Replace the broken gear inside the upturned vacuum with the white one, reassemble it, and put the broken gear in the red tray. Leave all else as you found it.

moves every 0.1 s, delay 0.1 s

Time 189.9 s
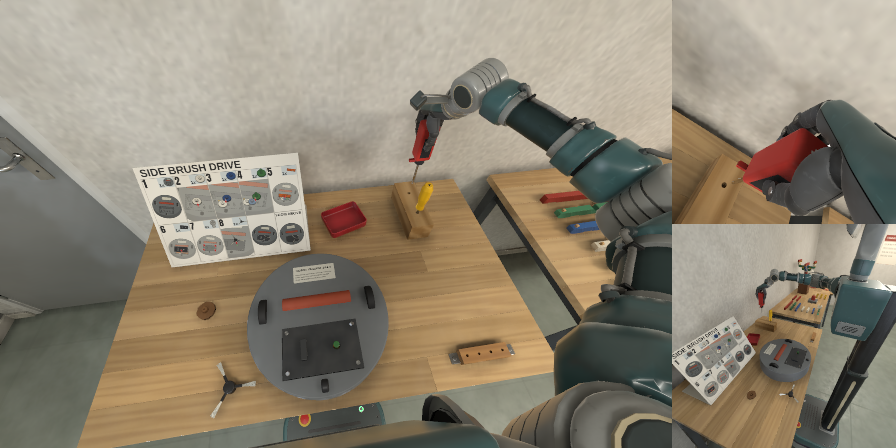C554 R562607395503600502487498599036t516521624i521572626m504573625r488569622l472568610e602561295

hold
hold
B497502500
B490508501
B479517501
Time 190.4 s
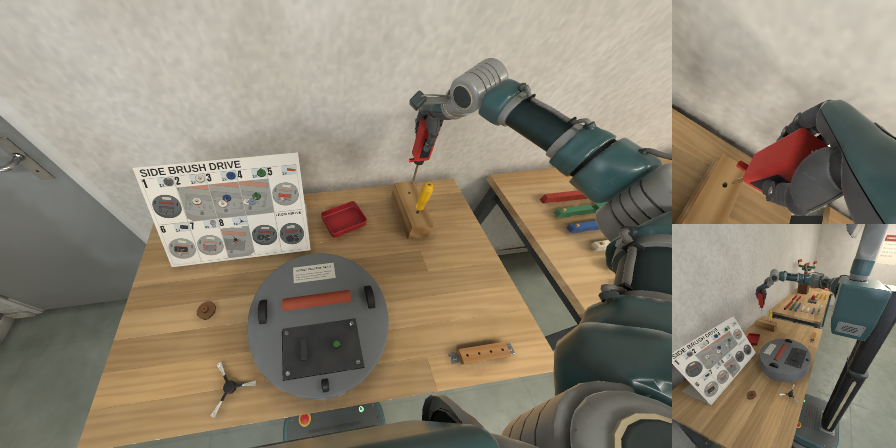C554 R562607394503600502487498599036t516521624i521572626m504573625r488569622l472568610e602561295

B469526502
B461533502
B455538503
B452540502
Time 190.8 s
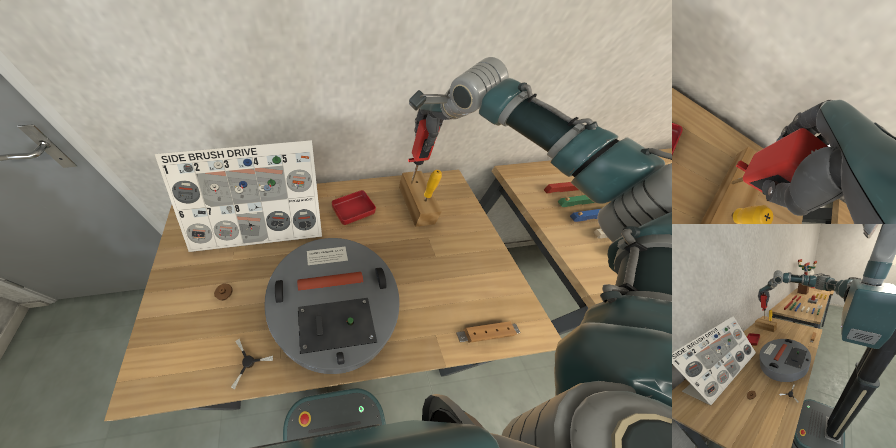C554 R562606394503600502487498599036t516521624i521572626m504573625r488569622l472568610e604560297

B453539502
B456537502
Rt500529491 B462532503
B469525502
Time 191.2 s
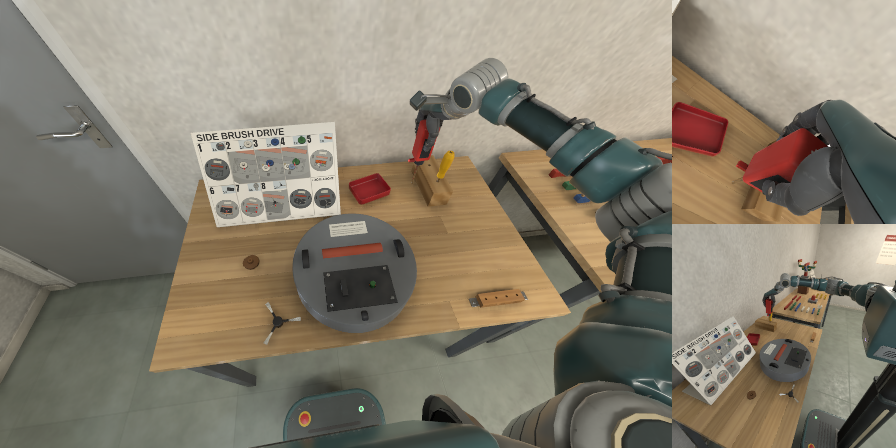C554 R562607395504600502487498599036t516521624i521572626m504572625r488569622l472568610e604561298

B479517501
B490509500
hold
hold
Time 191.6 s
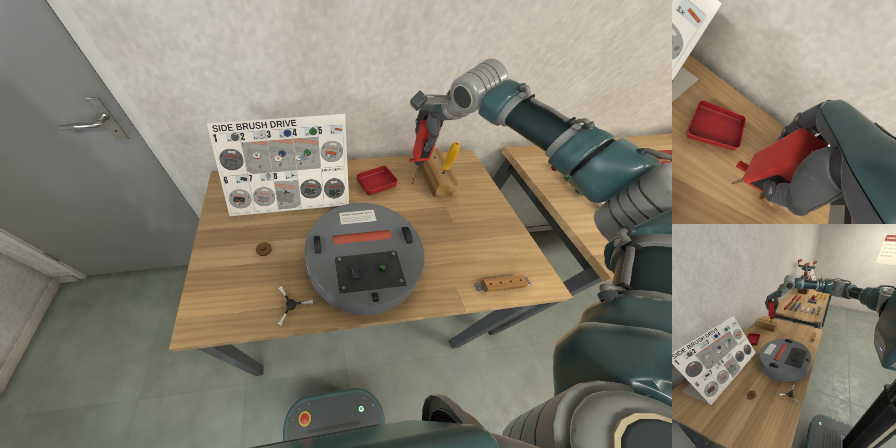C554 R563607396503600502487498599036t515521624i521572626m504573626r488570622l472568610e603561297

hold
hold
hold
hold
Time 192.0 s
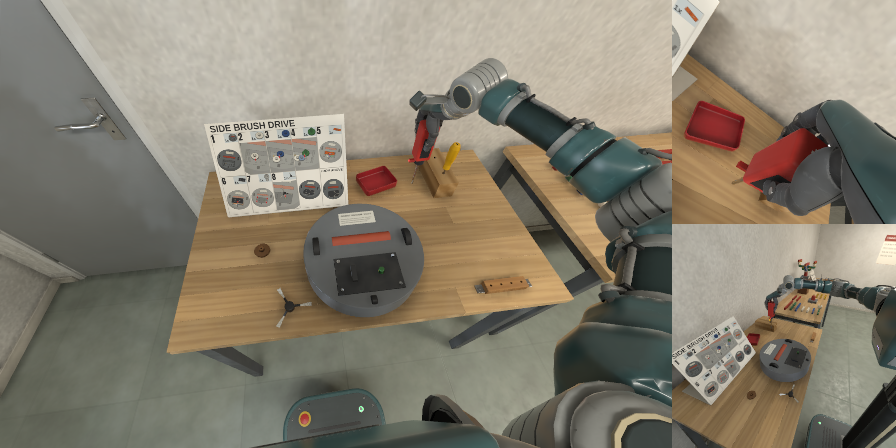C554 R562607394503600502487498599036t515521624i521572626m504573626r488570622l472568610e602561295

hold
hold
hold
R493498488500496500500
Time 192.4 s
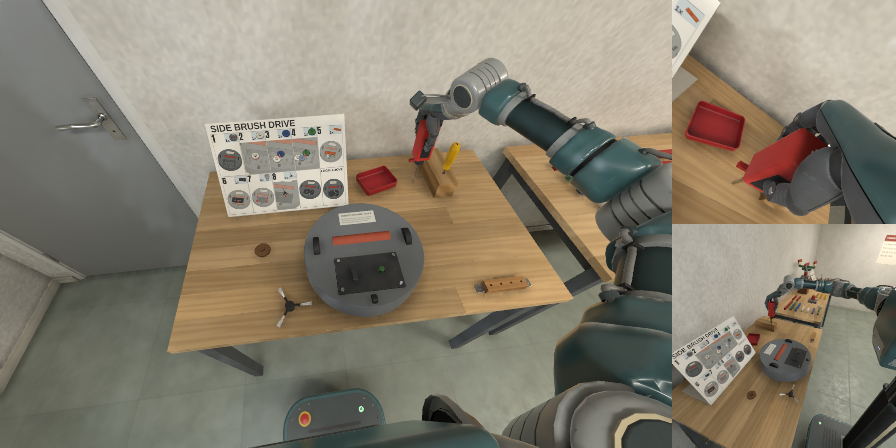C554 R562607395503600502487498599036t515521624i521572626m504573626r488570622l472568610e602561295

R485498477500492500500
R477498464500488500500
R471499456499485500500
R468500451499483500500
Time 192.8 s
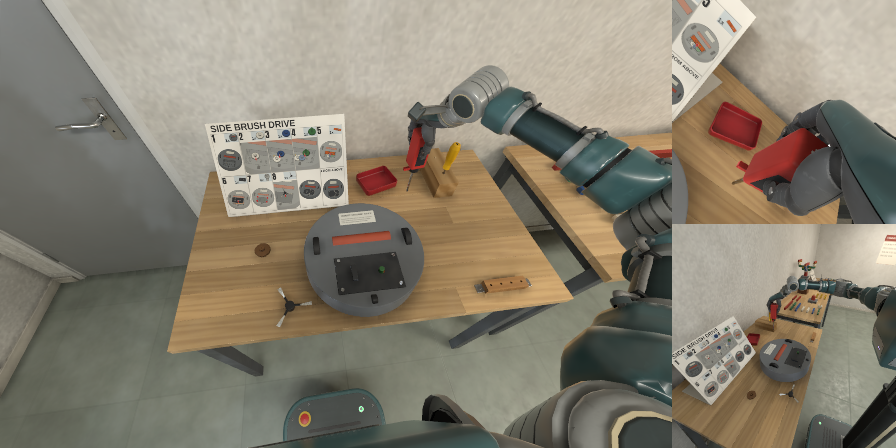C554 R555607384503600503474498596036t515521624i521572626m504573626r488570622l472568610e606561291

R468499451499482500500
R468499451499482500500
R468499452499482501500
R468500452499482501500e507495490
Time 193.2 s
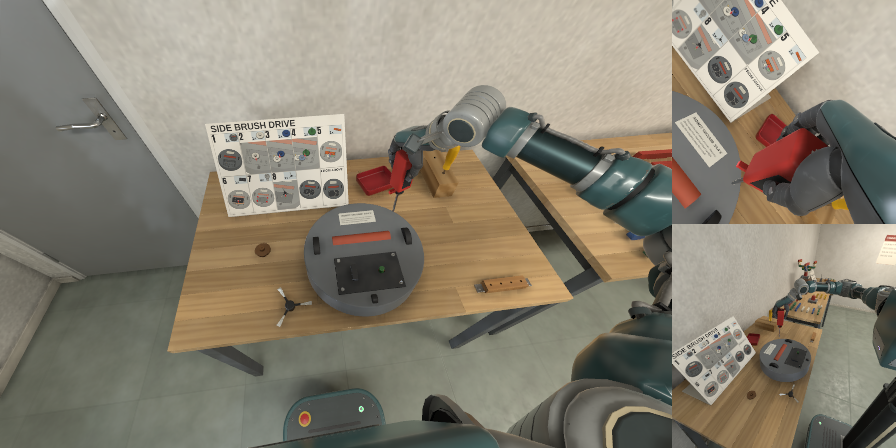C554 R542607364502600502450499586036t515521624i521572626m504573626r488570622l472568610e611561284

R468500451498482500500e506496492
R467499451499483500500
R467500451499483500500
R468500451499482500500
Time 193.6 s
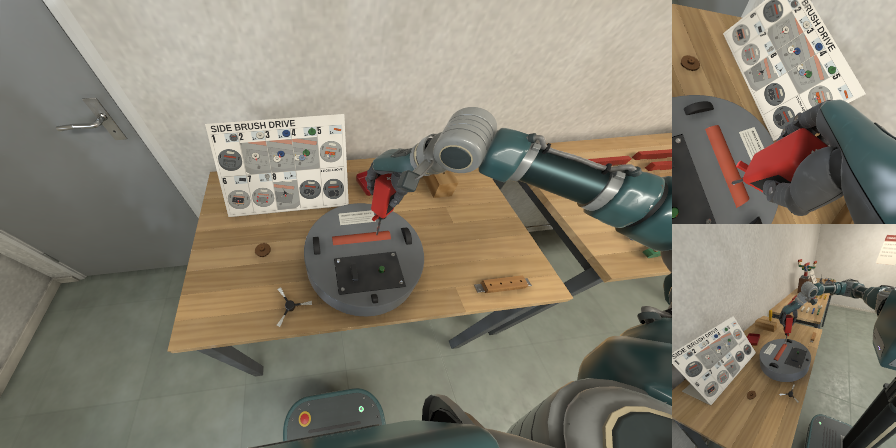C554 R528607344501600502429500571036t515521624i521572626m504573626r488570622l472568610e614560281

R468500451498482500500
R468500451498482501500
R469501453499483501500
R472504458499486500500
